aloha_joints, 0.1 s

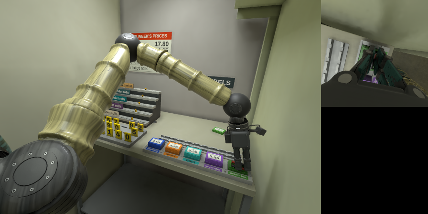R joints 125 17 -92 121 66 -51 -6, 147 -802 889, -17 -21 -96, -78 63 0, 9. Torso joints 467. Camera -212 -368 1249, 92 -26 -30, -26 -96 4
[2.179, 0.301, -1.599, 2.119, 1.159, -0.884, -0.102, 0.08, 0.467]

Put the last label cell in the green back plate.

[2.171, 0.302, -1.596, 2.120, 1.164, -0.883, -0.099, 0.00, 0.467]
